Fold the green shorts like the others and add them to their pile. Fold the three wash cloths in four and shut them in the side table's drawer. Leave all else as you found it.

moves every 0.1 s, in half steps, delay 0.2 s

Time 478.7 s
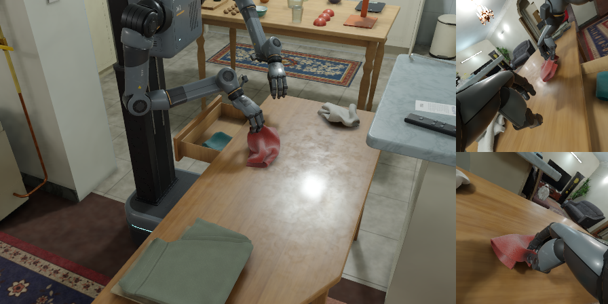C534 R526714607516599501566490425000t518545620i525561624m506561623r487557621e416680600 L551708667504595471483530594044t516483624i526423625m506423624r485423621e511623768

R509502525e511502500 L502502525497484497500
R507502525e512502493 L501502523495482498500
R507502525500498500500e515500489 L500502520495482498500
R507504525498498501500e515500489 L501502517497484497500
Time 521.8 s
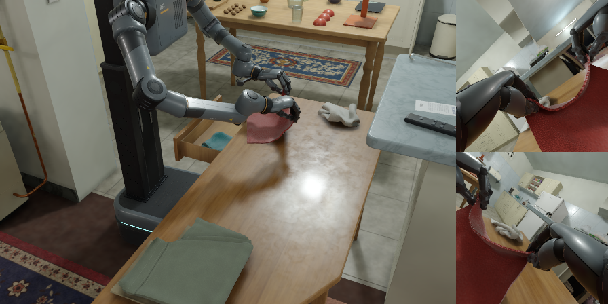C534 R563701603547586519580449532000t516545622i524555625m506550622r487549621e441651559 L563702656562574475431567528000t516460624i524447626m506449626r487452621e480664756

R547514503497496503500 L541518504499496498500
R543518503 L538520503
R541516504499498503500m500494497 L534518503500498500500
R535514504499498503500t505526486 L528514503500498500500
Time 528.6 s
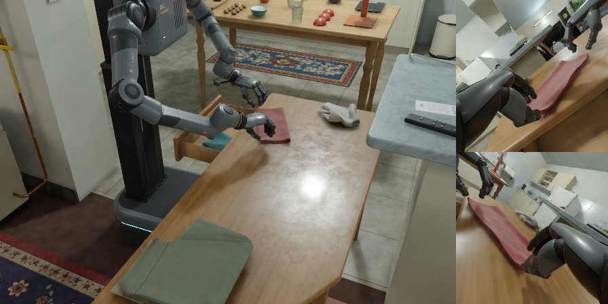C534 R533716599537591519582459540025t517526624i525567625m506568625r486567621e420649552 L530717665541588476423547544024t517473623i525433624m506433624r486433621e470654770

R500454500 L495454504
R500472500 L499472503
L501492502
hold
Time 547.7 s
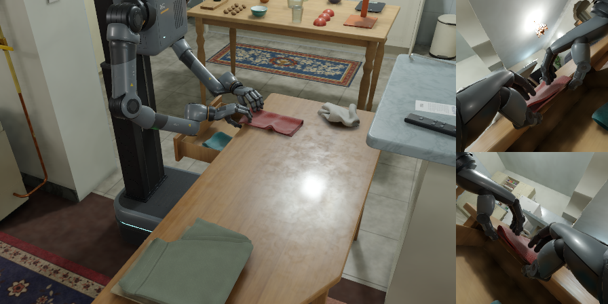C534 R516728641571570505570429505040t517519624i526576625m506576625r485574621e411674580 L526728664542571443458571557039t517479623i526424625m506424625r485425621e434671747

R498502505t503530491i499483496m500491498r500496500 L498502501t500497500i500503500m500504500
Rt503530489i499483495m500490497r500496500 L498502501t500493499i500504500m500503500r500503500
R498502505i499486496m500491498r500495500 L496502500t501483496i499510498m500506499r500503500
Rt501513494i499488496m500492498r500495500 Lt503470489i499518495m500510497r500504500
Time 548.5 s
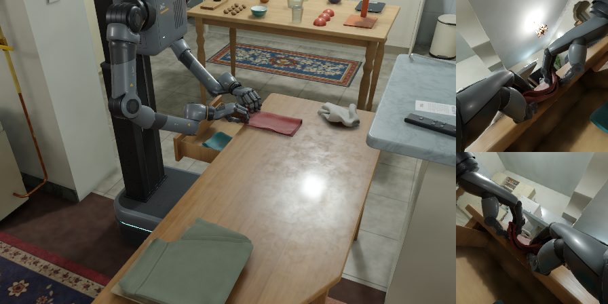C534 R515728643571570505570429505003t519544618i525562623m506565623r486564621e410674581 L525728663542571443458571557002t518456618i525438623m506436622r486434621e433670747

R500498504t502517492i499484495m500491497 L496498502t503483492i499515495m500507498r500504500
R498498505m500491497r500497500 Lt503482492i499516495m500508498r500504500
R497498503t502518492i499483494m500491497 L498498501t503481491i499516494m500508497
R499498503t502519491m500491497r500498500 L498498501i499516494m500508497r500502500
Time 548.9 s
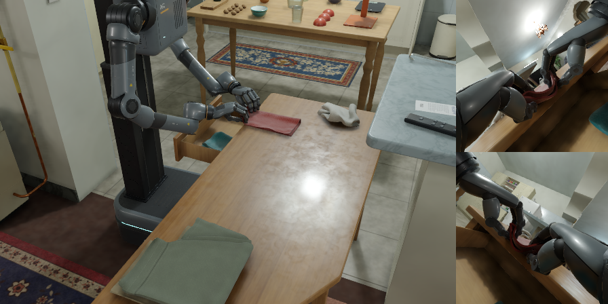C534 R515727643571570505570429505002t519544619i525562624m506563624r486560621e410674581 L524728663542571443458571557001t518456619i525439623m506438623r486439621e432670747

Rm500491497r500498500 Lt503480490i499517493m500509497r500502500
Ri499482493m500490496r500498500
hold
Rt502520490 Lr500501500
Li499518493
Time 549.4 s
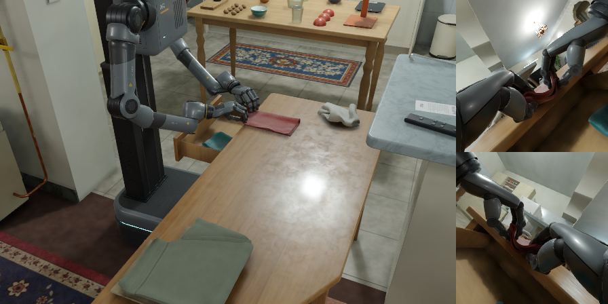C534 R515726644571571505570429505001t519544620i525562624m506561624r487557621e409674581 L523727663542571443458571557000t518457620i525440624m506440624r487443621e431670748

Rr500499499 Lm500509497
Rm500490496
Lt503479490r500501500
Rr500499500
Lm500509496
Lr500501499
Rr500499500
hold
Lr500501500
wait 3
R499504503
hold
R501502502
hold
hold
R501490502499500503500 L501490502501500502500
R503478501500502504500 L501476502503502503500
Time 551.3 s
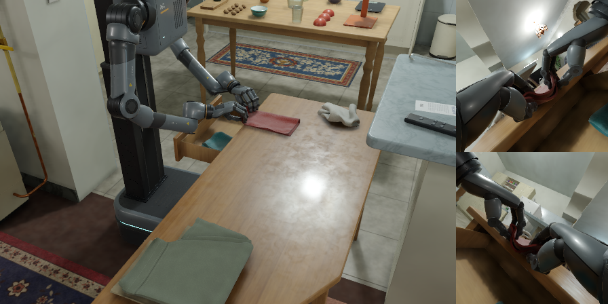C534 R515727644571571505570429505001t519544620i525562624m506561624r487557621e409674581 L523727663542571443458571557000t518456620i525439624m506439624r487445621e431670748

R504464500501502506500 L504464498505502502500i498519493
R507456501500502509500 L508456499506502504500
R510448498500504509500 L510448498507504506500t503479489
R514444496500506509500 L511444495509504505500t503478489m500510496
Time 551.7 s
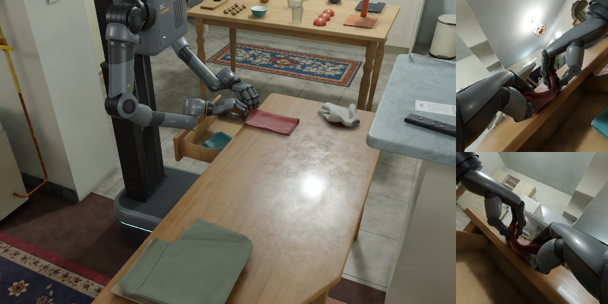C534 R515722644569573505572431504000t519544620i525562624m506561624r487556621e406674581 L523723663540573445458569559000t518456620i525439624m506440624r487445621e432668751

R516442497499504512500i498481493 L515444494509504505500
R516442497499504512500 L517444495509504505500r500501500
R519444494498504510500r500499500e504504505 L519444494509504505500t503477489
R521446493498506510500t502521490m500490496e515504500 L520446491509504505500i498519492
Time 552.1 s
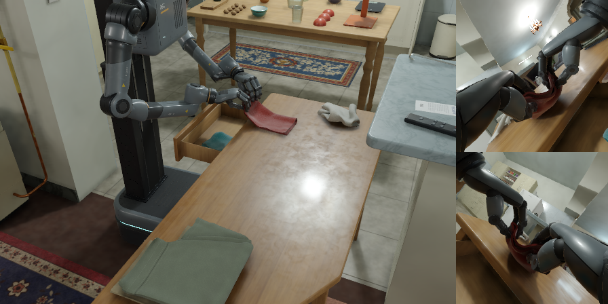C534 R517711643563578503578437503000t519544620i525561624m506561624r487556621e401674584 L526711662536578448457563565000t518457620i525440625m506440624r487445621e439664761

R523446492499506512500 L522446490511504504500
R524448494499504512500 L524450490511504506500m500510496
R524450494499504512500t502522489i498481492r500499500 L525450491510506507500
R525450491499504512500 L526450491509506505500
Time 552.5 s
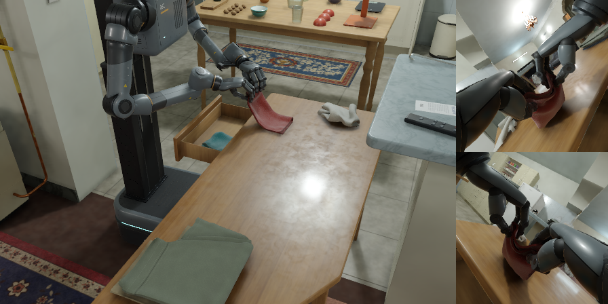C534 R522697641555583500583445500000t518544620i525561625m506560624r487555621e406676586 L531697660531583454457555571000t518457621i525440625m506440624r487446621e460654772

R526450491499504512500 L527452488509504505500t503476488i498520492r500501500
R526452491499504512500 L529452485511504504500
R529454492499504512500e549498498 L529454487511504504500
R530454489499504512500e553496496 L531454486510504507500m500510496
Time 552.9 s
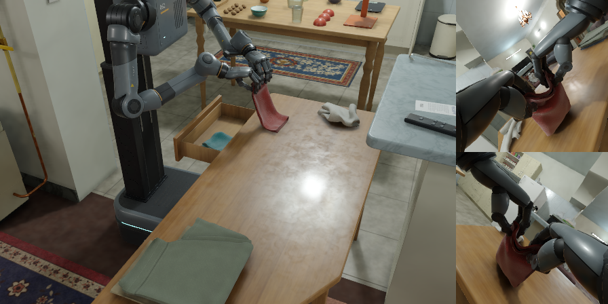C534 R526688639549587498587451498000t518544620i525561624m506560624r487555621e413676586 L536688657527587458457550575000t518457621i525440625m506441624r487446621e475645775

R530454489500504509500e553496501 L533458486510504507500
R530458489499504512500e552494504 L533458486511504504500
R533460490499504512500 L536460487511504504500
R535462489499504512500 L536464487509504505500
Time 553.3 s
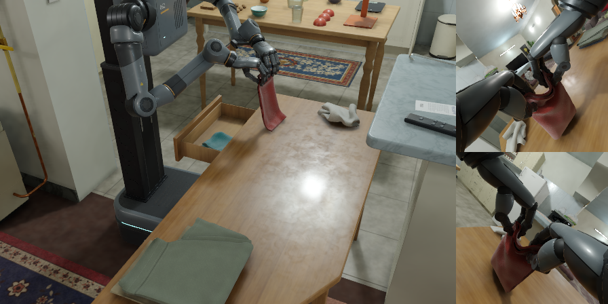C534 R533677636541591496591459495000t518544620i525561624m506560624r487554621e427676587 L543677654522591465457541581000t518457621i525440625m506441625r487447621e495628773

R532468488500504509500 L534468487509504505500
R528474490500504509500 L531474486509504505500e542454475
R523482492499504507500 L526480489508504503500
R517488495498502505500 L519488494505502502500
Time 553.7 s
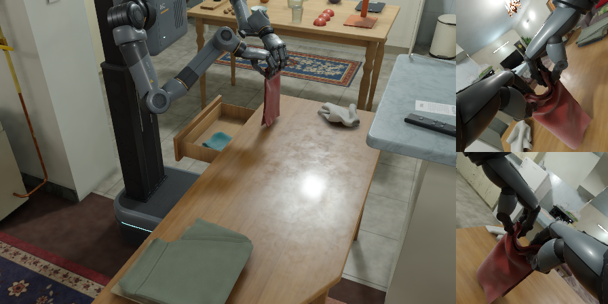C534 R539670633534594495594466493000t518544620i525561624m506560624r487554621e436674589 L550670651518594470458535584000t518457621i525441625m506441625r487447621e503619770

R510494498 L510494498
hold
R501500502500500500500
hold
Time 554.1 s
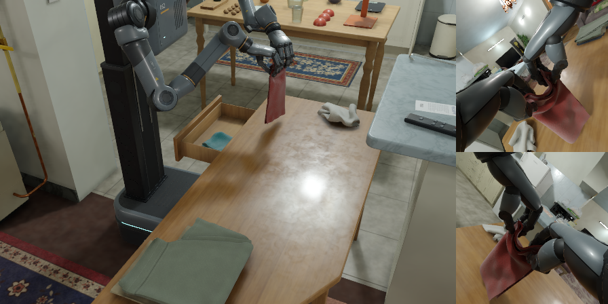C534 R542667632530595494595470492000t518544620i525561624m506560624r487554621e442672590 L554667649515595474459530586000t518457621i525441625m506441625r487447621e508613767

L501502502
hold
hold
hold
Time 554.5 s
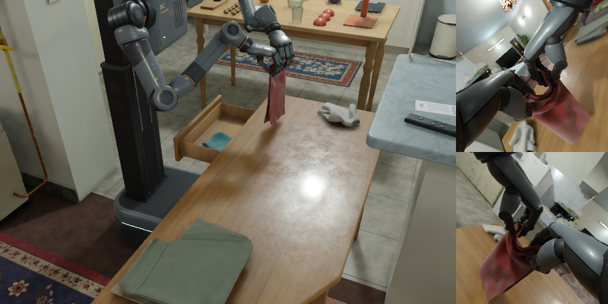C534 R542667632530595494595470492000t518544620i525561624m506560624r487554621e442672590 L554667649516595474459531586000t518457621i525441625m506441625r487447621e508614766

hold
hold
hold
hold
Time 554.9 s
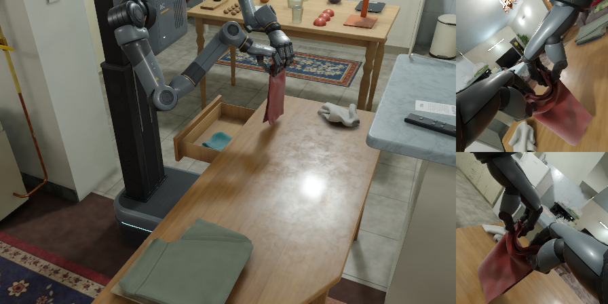C534 R542667632530595494595470492000t518544620i525561624m506560624r487554621e442672590 L554667649516595474459531586000t518457621i525441625m506441625r487447621e508614766

hold
hold
hold
hold
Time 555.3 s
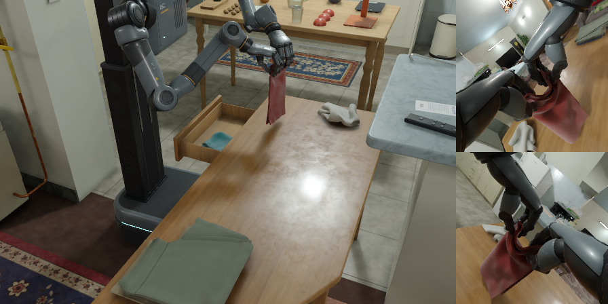C534 R542667632530595494595470492000t518544620i525561624m506560624r487554621e442672590 L554667649516595474459531586000t518457621i525441625m506441625r487447621e508614766

hold
hold
hold
hold
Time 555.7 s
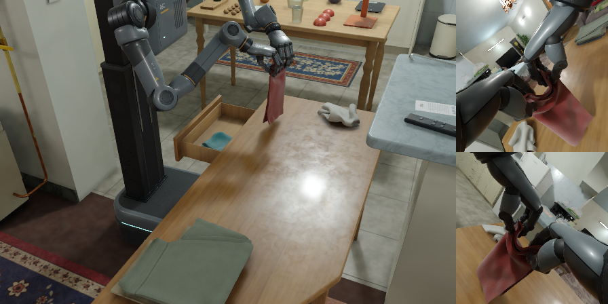C534 R542667632530595494595470492000t518544620i525561624m506560624r487554621e442672590 L554667649516595474459531586000t518457621i525441625m506441625r487447621e508614766

hold
hold
hold
hold
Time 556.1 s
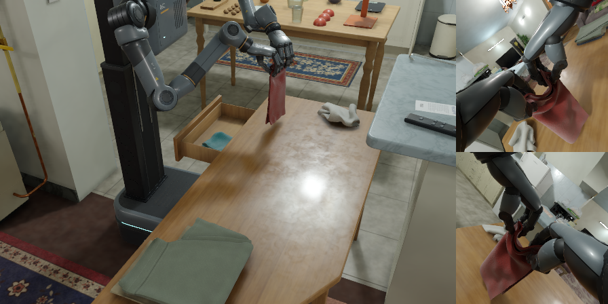C534 R542667632530595494595470492000t518544620i525561624m506560624r487554621e442672590 L554667649516595474459531586000t518457621i525441625m506441625r487447621e508614766

hold
hold
hold
hold
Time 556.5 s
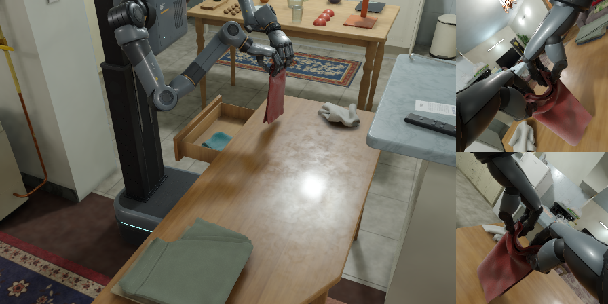C534 R542667632530595494595470492000t518544620i525561624m506560624r487554621e442672590 L554667649516595474459531586000t518457621i525441625m506441625r487447621e508614766

hold
hold
hold
hold
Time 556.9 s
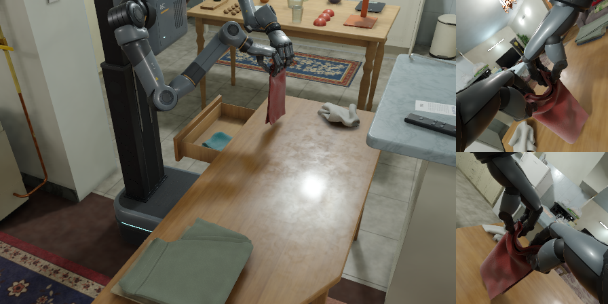C534 R542667632530595494595470492000t518544620i525561624m506560624r487554621e442672590 L554667649516595474459531586000t518457621i525441625m506441625r487447621e508614766

hold
hold
hold
hold
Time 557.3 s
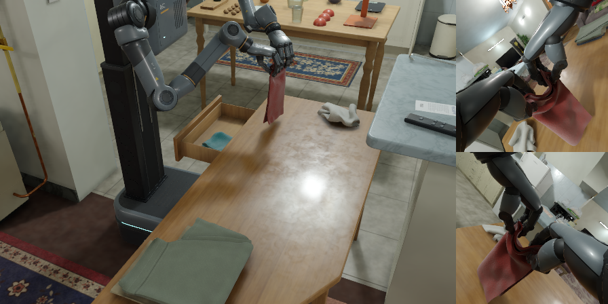C534 R542667632530595494595470492000t518544620i525561624m506560624r487554621e442672590 L554667649516595474459531586000t518457621i525441625m506441625r487447621e508614766

hold
hold
hold
hold
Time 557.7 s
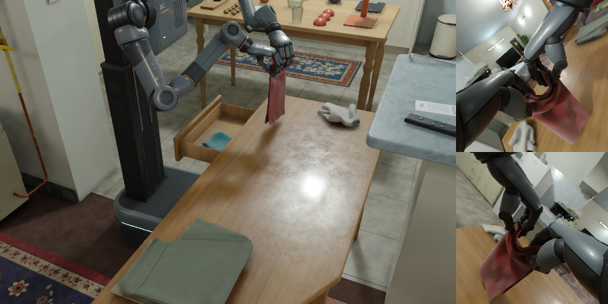C534 R542667632530595494595470492000t518544620i525561624m506560624r487554621e442672590 L554667649516595474459531586000t518457621i525441625m506441625r487447621e508614766

B497500502
B487500509
B472499520
R492496508 B458499532
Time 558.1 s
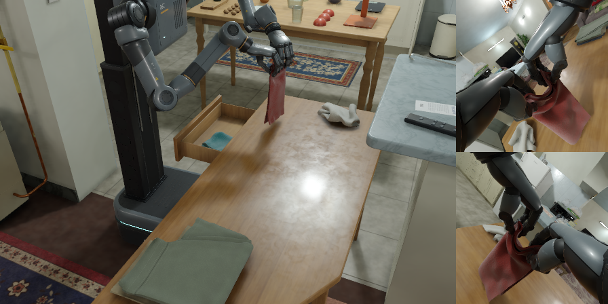C534 R542667632530595494595470492000t518544620i525561624m506560624r487554621e442672590 L554667649515595474458530586000t518457621i525441625m506441625r487447621e507614767

L490494511 B449498539
B446498540
Lm500510495 B449498537
B459499528
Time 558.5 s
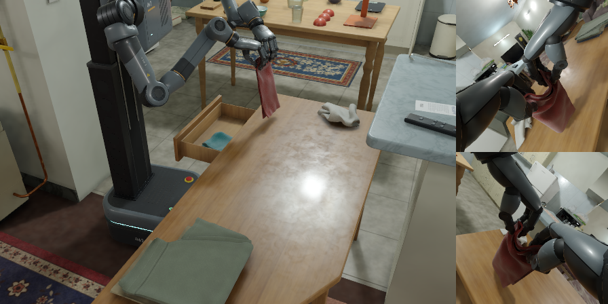C534 R524667654531595498595469503000t518544620i525561624m506560624r487554621e430672601 L534667673519595475449531580000t517457621i525441625m506441625r487447621e475613784

Rm500490496 Lt504475487 B473499518
L507504497
R508506499
hold
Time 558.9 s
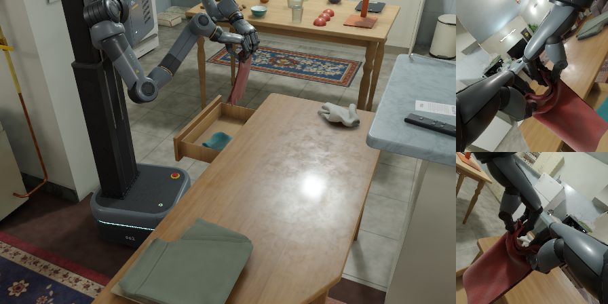C534 R513666665531595499595469509000t518544620i525561624m506560624r487554621e423672606 L521666684521595477444531577000t517457621i525441625m506441625r487447621e457614791

Ri498480493
hold
hold
Rt503524489i498480492m500490496r500499500
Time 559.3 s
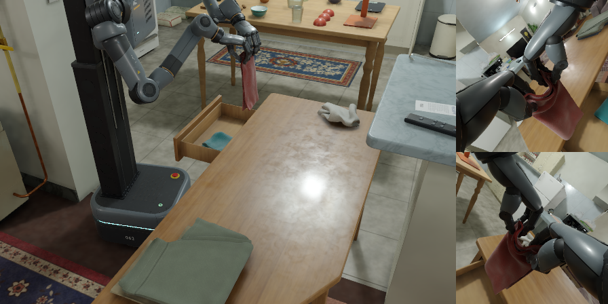C534 R514667664530595500595470508000t518543620i525561625m506559625r487554621e422672605 L523667682520595477444530577000t517457621i525441625m506441625r487447621e457614790

Rt503524488
R503502501
Rt503525487i498479491m500489495r500499500
hold
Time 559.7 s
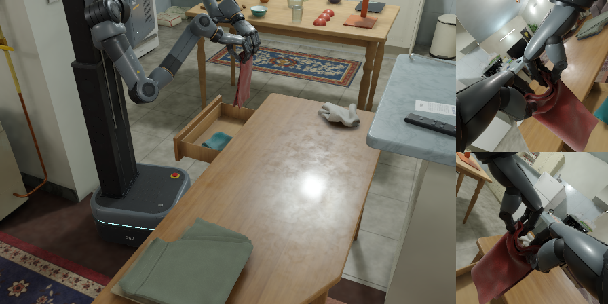C534 R514667664530595500595470508000t518543621i525560625m506559625r487554621e422672605 L523667683520595477444531577000t517457621i525441625m506441625r487447621e457614791

hold
hold
hold
hold
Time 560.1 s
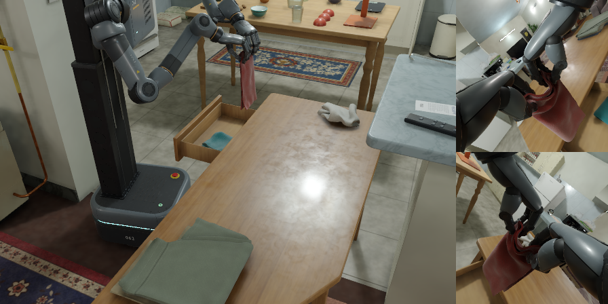C534 R514667664531595500595470508000t518543621i525560625m506559625r487553621e422672606 L523667683520595477444531577000t517457621i525441625m506441625r487447621e457614791

hold
hold
hold
hold
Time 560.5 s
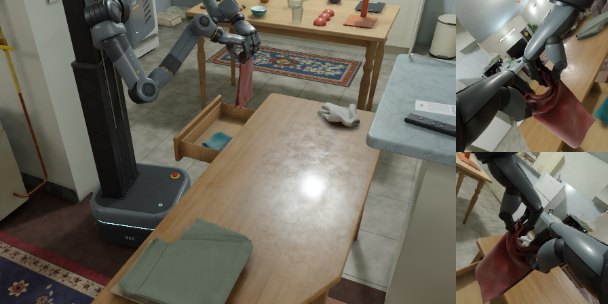C534 R514667664531595500595470508000t518543621i525560625m506559625r487553621e422672606 L523667683520595477444531577000t517457621i525441625m506441625r487447621e457614791

hold
hold
hold
hold
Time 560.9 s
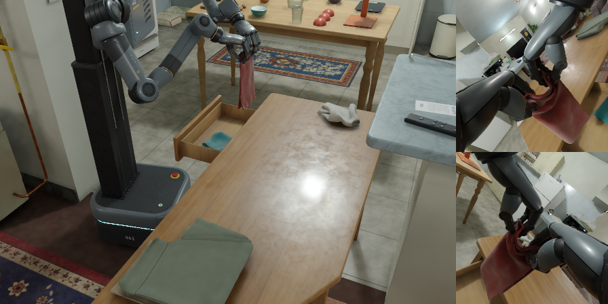C534 R514667664531595500595470508000t518543621i525560625m506559625r487553621e422672606 L523667683520595477444531577000t517457621i525441625m506441625r487447621e457614791

hold
hold
hold
hold
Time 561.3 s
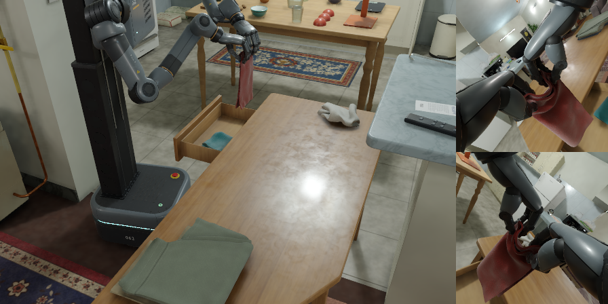C534 R514667664531595500595470508000t518543621i525560625m506559625r487553621e422672606 L523667683520595477444531577000t517457621i525441625m506441625r487447621e457614791

hold
hold
hold
hold
